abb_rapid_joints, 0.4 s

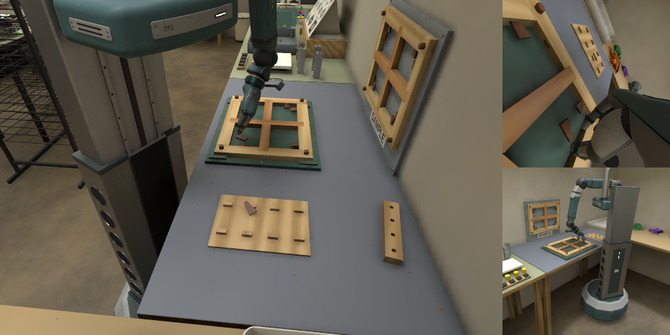R joints -91 82 89 51 146, 49 307 851, -33 -17 -93, 46 -89 0, 13, tips 15 27 124, 15 66 125, 7 43 75. Torso joints 900. Base. Camera 572 -390 1366, -45 65 -62, 82 57 1
MoveAbsJ [-90.9,81.9,88.8,51.2,146.1], vmax, fine, tool0;
g_MoveTo 12.7;
Set_thumb [15.3,27.2,124.1];
Set_index [14.8,66.3,125.4];
Set_middle [6.7,43.4,74.6];
Set_torso [899.7];
Set_base [0.0,0.0,0.0];

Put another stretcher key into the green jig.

MoveAbsJ [-90.9,79.9,90.7,51.3,146.1], vmax, fine, tool0;
g_MoveTo 12.6;
Set_thumb [15.2,27.3,124.1];
Set_index [14.6,66.2,125.4];
Set_middle [6.6,43.4,74.7];
